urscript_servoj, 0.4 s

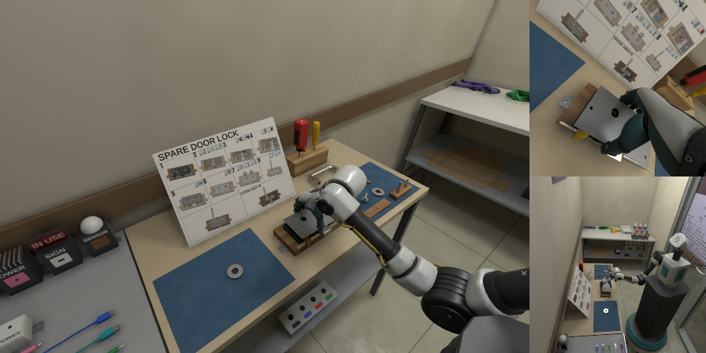R joints 23 2 97 -6 -86 14, 539 -263 856, -6 2 -100, 96 -26 -6, 84, tips 16 -2 125, 21 97 125, 4 97 125, -12 97 121, -27 94 107. Torso joints 338. Base. Camera 288 238 1452, 51 -60 -61, -77 -63 -3
servoj([0.4095, 0.0342, 1.6977, -0.1055, -1.4948, 0.2386])
rq_move(32)
set_thumb([0.016, -0.002, 0.125])
set_index([0.021, 0.097, 0.125])
set_middle([0.004, 0.097, 0.125])
set_ring([-0.012, 0.097, 0.121])
set_little([-0.027, 0.094, 0.107])
set_torso([0.338])
set_base([0.000, 0.000, 0.0000])

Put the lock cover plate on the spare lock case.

servoj([0.4064, 0.0344, 1.7001, -0.1055, -1.4960, 0.2389])
rq_move(72)
set_thumb([0.014, 0.012, 0.126])
set_index([0.020, 0.086, 0.127])
set_middle([0.004, 0.096, 0.125])
set_ring([-0.012, 0.094, 0.121])
set_base([0.000, 0.000, -0.0001])
